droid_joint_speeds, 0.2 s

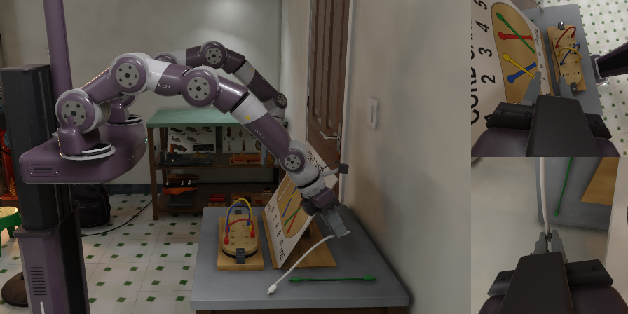R joints 6 57 31 46 10 14 147, 686 -246 963, 52 -1 -86, -26 95 -17, 12. L joints 7 63 2 70 -140 -66 40, 546 119 1030, -13 -61 -78, -95 30 -8, 34. Torso joints 841. Base. Camera 428 -1221 1433, 0 96 -27, 100 -1 -1

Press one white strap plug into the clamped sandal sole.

[-0.14, -0.91, 0.28, 0.65, -0.59, -0.18, -0.28, 1.00, 0.00, 0.00, 0.00, 0.00, 0.00, 0.00, 0.00, 0.64, 0.000, 0.000, 0.000, 0.00]
